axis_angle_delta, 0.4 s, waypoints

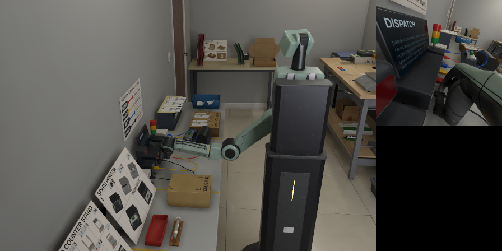R 237 734 31, 8 39 -92, 100 -9 4, 0, tips 20 41 128, 24 68 131, 8 54 76, -13 52 67. Base. Camera -1513 277 1059, 90 14 -40, 14 -99 -3

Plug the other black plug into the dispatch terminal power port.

position: -0.1 0.8 0.0; rotation: -0.21 0.68 0.70 0.2; gripper: 0.0; thumb: 0.6 2.1 -1.0; index: 0.5 -2.0 -1.4; middle: 0.0 0.0 0.0; ring: 0.0 0.0 0.0
base: 0.0 0.0 0.0
